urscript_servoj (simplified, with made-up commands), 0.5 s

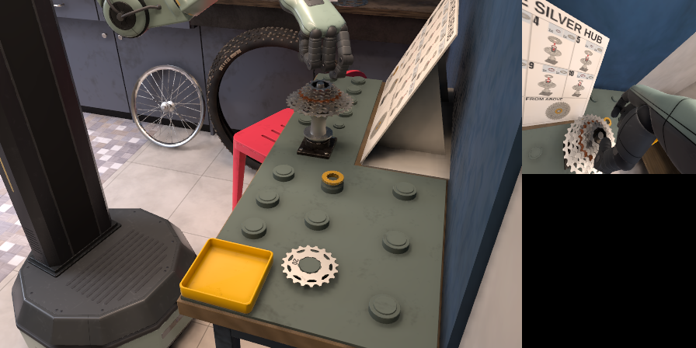R joints -19 24 98 -28 -93 41, 684 116 167, 3 -1 -100, 86 -51 3, 30, tips 22 23 129, 22 90 130, 8 52 89, -14 48 79. Torso joints 697. Camera 1033 -659 530, -44 69 -57, 85 52 -3
servoj([-0.3283, 0.4124, 1.7045, -0.4940, -1.6246, 0.7089])
rq_move(189)
set_thumb([0.022, 0.023, 0.129])
set_index([0.022, 0.090, 0.130])
set_middle([0.008, 0.052, 0.089])
set_ring([-0.014, 0.048, 0.079])
set_torso([0.697])

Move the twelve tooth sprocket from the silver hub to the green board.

servoj([-0.3529, 0.3927, 1.6489, -0.5210, -1.5924, 0.7893])
rq_move(190)
set_thumb([0.022, 0.022, 0.129])
